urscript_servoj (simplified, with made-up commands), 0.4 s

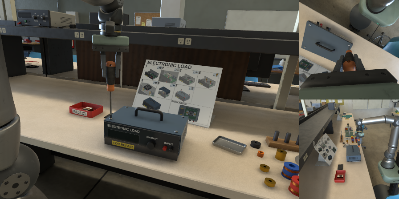R joints 24 -8 14 104 2 83 138, 388 -45 266, 0 1 -100, -54 84 0, 31. Torso joints 443. Base. Camera -194 -362 388, 91 28 -30, 31 -95 6
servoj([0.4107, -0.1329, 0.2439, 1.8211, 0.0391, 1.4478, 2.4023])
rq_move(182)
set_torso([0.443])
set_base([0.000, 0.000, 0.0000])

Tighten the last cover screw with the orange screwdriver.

servoj([0.3803, -0.1299, 0.2200, 1.8008, 0.0280, 1.4675, 2.0938])
rq_move(204)
